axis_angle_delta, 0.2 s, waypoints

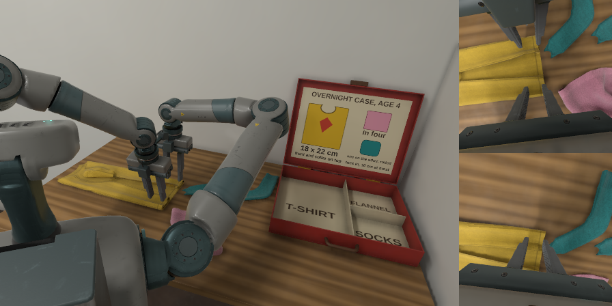R 550 -307 44, 0 0 -100, -59 -80 0, 37. L 447 -229 45, 16 -12 -98, -60 -80 0, 35. Base. Camera -365 -150 651, 81 -33 -48, -34 -94 6

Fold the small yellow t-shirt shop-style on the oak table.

right position: 0.0 0.0 -0.2; rotation: 0.30 -0.95 0.11 0.1
left position: 0.0 0.0 -0.3; rotation: -0.72 -0.18 -0.67 0.3
base: 0.0 0.0 0.0
